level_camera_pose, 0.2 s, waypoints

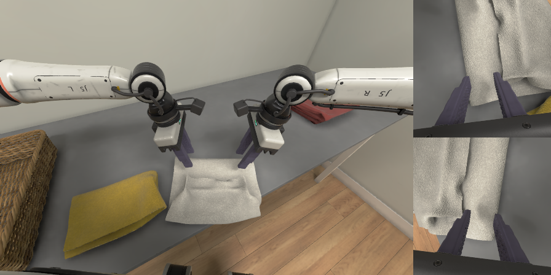R 112 386 284, -21 98 6, 2 -6 100, 42. L -57 385 288, 21 98 4, -2 5 -100, 42. Base. Head 6 46. Camera 1235, 0 72 70, 100 0 0
R528596321479598506502494600042 L486596322521598504498505400042 B500500500 E500500

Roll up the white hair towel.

R528596321479598506502494600043 L486596322521598505497505400042
